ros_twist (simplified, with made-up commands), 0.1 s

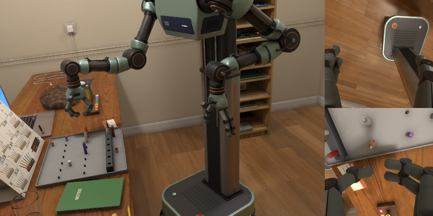R 552 -215 858, -1 2 -100, 85 -52 -2, 16, tips 0 -17 130, 12 16 130, -12 16 131. L 131 261 840, 0 0 -100, 0 -100 0, 126, tips 0 75 145, 12 -74 147, -12 -74 147. Base. Camera 873 1112 1429, -46 -80 -40, -84 53 -9

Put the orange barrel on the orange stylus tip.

right_twist: {linear: {x: -0.008, y: 0.078, z: -0.045}, angular: {x: -0.07, y: -0.02, z: 0.00}}
right_gripper: {position: 0.017}
right_thumb: {thumb_x: 0.000, thumb_y: 0.000, thumb_z: 0.000}
right_index: {index_x: 0.000, index_y: 0.000, index_z: 0.000}
right_middle: {middle_x: 0.000, middle_y: 0.000, middle_z: 0.000}
left_twist: {linear: {x: 0.000, y: 0.000, z: 0.000}, angular: {x: 0.00, y: 0.00, z: 0.00}}
left_gripper: {position: 0.126}
left_thumb: {thumb_x: 0.000, thumb_y: 0.000, thumb_z: 0.000}
left_index: {index_x: 0.000, index_y: 0.000, index_z: 0.000}
left_middle: {middle_x: 0.000, middle_y: 0.000, middle_z: 0.000}
cmd_vel: {linear: {x: 0.000, y: 0.000}, angular: {z: 0.00}}
